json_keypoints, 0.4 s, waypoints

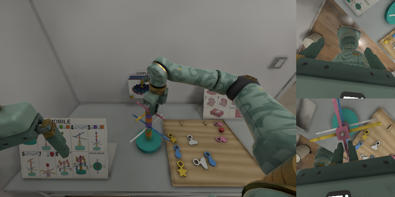R 459 -239 282, 9 3 -100, 34 -94 0, 15. L 326 124 398, 0 0 -100, 0 -100 0, 110. Base. Head -27 34. Camera 136 -41 616, 73 -38 -57, -46 -89 0
{"right": {"points": [448.8, -243.2, 401.6, 453.3, -223.0, 282.1, 465.0, -255.5, 282.1]}, "left": {"points": [326.0, 123.4, 518.2, 325.6, 58.7, 398.0, 325.5, 188.7, 398.4]}, "base": [0.0, 0.0, 0.000], "head": [-0.478, 0.600]}

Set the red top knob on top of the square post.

{"right": {"points": [442.3, -247.3, 409.8, 445.9, -224.7, 290.4, 459.4, -262.0, 290.3]}, "left": {"points": [326.1, 123.4, 518.2, 325.7, 58.7, 398.0, 325.6, 188.7, 398.4]}, "base": [0.1, 0.0, 0.001]}
